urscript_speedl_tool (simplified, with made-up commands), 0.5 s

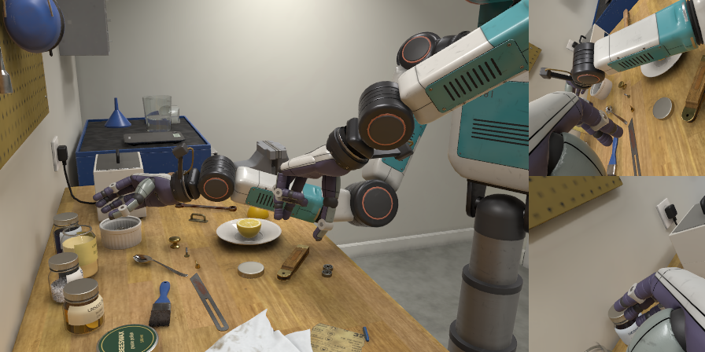R -303 316 857, -77 36 -53, -58 -3 81, 76, tips 15 2 122, 21 93 122, 4 93 123, -13 93 120, -28 92 103. L 58 279 690, -24 97 -9, 64 9 -76, 66, tips 15 -7 122, 24 -88 123, 7 -88 123, -9 -31 78, -18 -32 71. Camera 445, 0 28 96, 100 -1 0

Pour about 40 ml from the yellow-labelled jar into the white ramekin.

right: speedl(in_tool([-0.020, -0.002, 0.037, 0.00, -0.01, 0.07]), a=5)
right: rq_move(47)
right: set_thumb([0.000, 0.000, 0.000])
right: set_index([0.000, 0.000, 0.000])
right: set_middle([0.000, 0.000, 0.000])
right: set_ring([0.000, 0.000, 0.000])
right: set_little([0.000, 0.000, 0.000])
left: speedl(in_tool([0.019, -0.006, 0.008, -0.13, -0.04, 0.09]), a=5)
left: rq_move(73)
left: set_thumb([0.000, 0.000, 0.000])
left: set_index([0.000, 0.000, 0.000])
left: set_middle([0.000, 0.000, 0.000])
left: set_ring([0.000, 0.000, 0.000])
left: set_little([0.000, 0.000, 0.000])
